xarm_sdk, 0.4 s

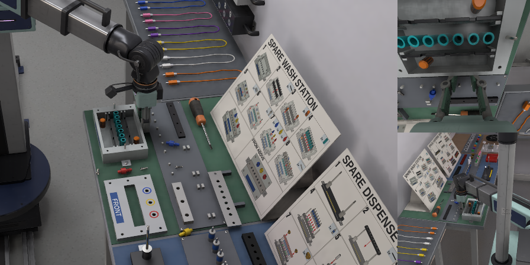R 504 484 23, 0 0 -100, -100 -1 0, 29. Base. Camera 1760 216 1137, -71 25 -66, 25 96 9
arm.set_servo_cartesian([504.0, 484.1, 23.0, 179.9, -0.1, -89.2])
arm.set_gripper_position(253)
base.move(0.0, 0.0, 0.0)

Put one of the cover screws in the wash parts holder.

arm.set_servo_cartesian([504.1, 484.0, 19.0, 179.9, -0.1, -89.2])
base.move(0.1, 0.0, 0.0)
